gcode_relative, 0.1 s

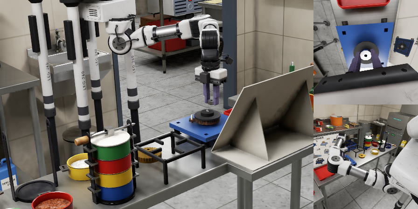R 803 -107 125, 1 1 -100, 100 -1 1, 29. Camera 1888 -1534 760, -65 68 -34, 74 67 -5

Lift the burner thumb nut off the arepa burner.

G91 G1 X2.5 Y9.0 Z-2.0 A0.0 B0.0 C-3.9 S0.0
